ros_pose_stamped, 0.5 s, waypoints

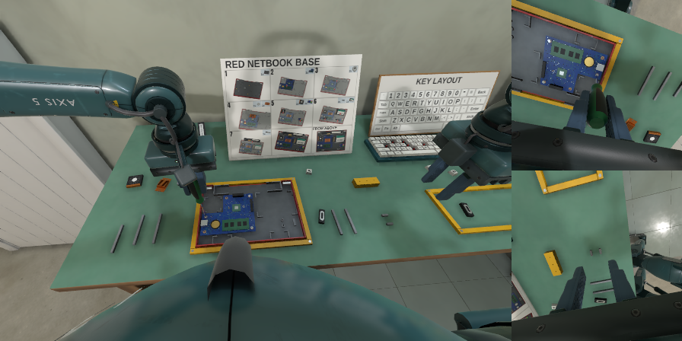R 325 -393 975, 0 0 -100, -100 0 0, 34. L 380 100 952, 1 0 -100, -7 100 0, 22. Base. Head -5 48. Camera 108 -7 1298, 67 -6 -74, -9 -100 0
right_pose: {position: {x: 0.3248, y: -0.3928, z: 0.9755}, orientation: {x: -0.708, y: 0.706, z: -0.001, w: 0.002}}
right_gripper: {position: 0.0341}
left_pose: {position: {x: 0.3797, y: 0.1003, z: 0.9522}, orientation: {x: -0.037, y: 0.999, z: 0.001, w: 0.004}}
left_gripper: {position: 0.0222}
base: {forward: 0.0000, left: 0.0000, turn_left: 0.000}
head: {pan: -0.085, tilt: 0.837}

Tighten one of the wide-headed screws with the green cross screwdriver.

right_pose: {position: {x: 0.3247, y: -0.3930, z: 0.9750}, orientation: {x: -0.708, y: 0.706, z: 0.002, w: 0.008}}
left_pose: {position: {x: 0.3798, y: 0.0998, z: 0.9555}, orientation: {x: 0.128, y: 0.992, z: 0.001, w: 0.002}}
left_gripper: {position: 0.0000}
base: {forward: -0.0004, left: -0.0003, turn_left: 0.000}
